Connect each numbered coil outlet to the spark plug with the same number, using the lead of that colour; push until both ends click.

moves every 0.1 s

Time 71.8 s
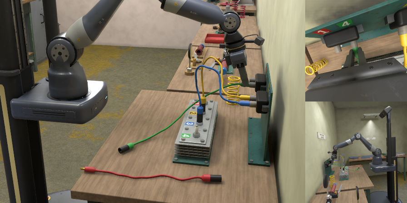C521 R582620592530595493478499402014e488532606

R520501495499500494500
hold
hold
R512500497500500497500
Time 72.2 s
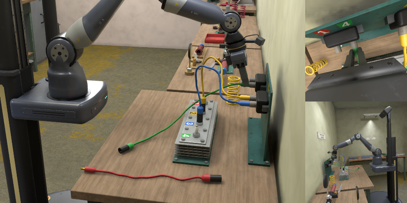C521 R582620592530595493478499402014e489533606

R505500498500500499500
R502499499500500499500
R500499499
R500499499
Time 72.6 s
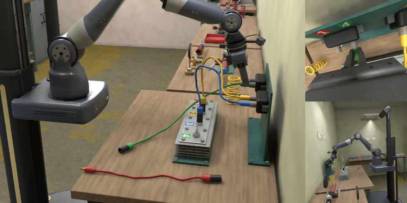C521 R582620592529595493478500402014e488532606

hold
R500499499
hold
hold
hold
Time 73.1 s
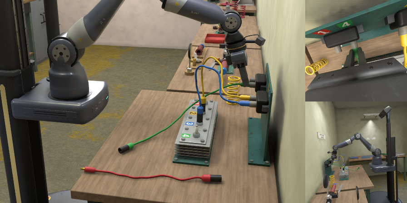C521 R582620592530595493478500402014e488531606

R500499499500500500500
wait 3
R499499500
hold
hold
R499499499500500500513
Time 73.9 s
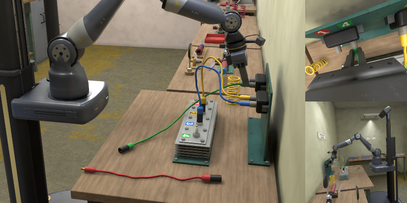C521 R582620592529595493478500402014e488531606

R500499499
hold
hold
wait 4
R498496500
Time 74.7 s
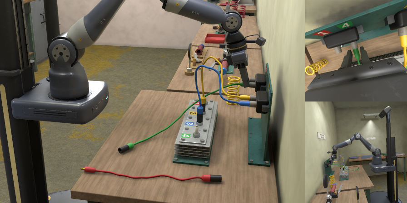C521 R583620592529595493478500402027e488532606

R496492501
R493482501
R490474503
R484470507499498501500
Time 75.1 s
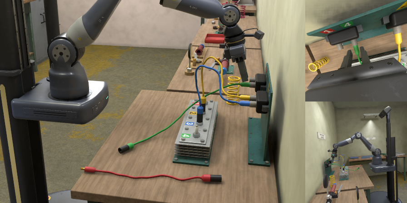C521 R580613593529595493478500402027e484528606

R478473513499497503500
R472484520499495506500
R464495525498492509511
R455503524497490511500
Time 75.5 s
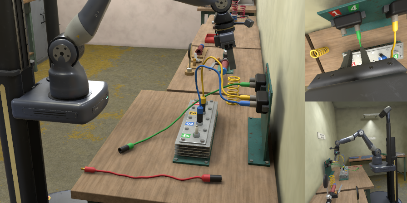C521 R569606601522597493486496401028e476521611

R449506521497490511500
R445507517497489511500
R443507513497489512500
R445508509497489512500
